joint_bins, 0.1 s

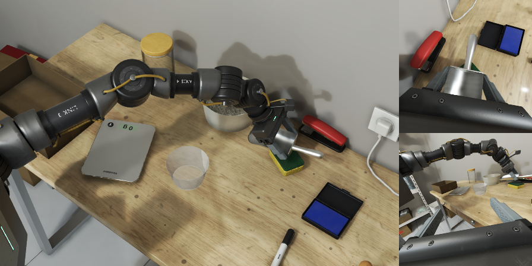R joints 44 38 -39 113 -47 24 -122, 460 -50 1006, -7 99 -7, 100 8 4, 110. L joints 101 28 -127 42 -34 27 -92, 816 391 946, 55 -20 -81, -55 -82 -17, 73. Torso joints 669. Camera 470 -540 2080, 7 66 -75, 99 -12 -1

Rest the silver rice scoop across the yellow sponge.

128 128 128 128 128 128 128 255 125 127 128 125 131 130 127 147 128
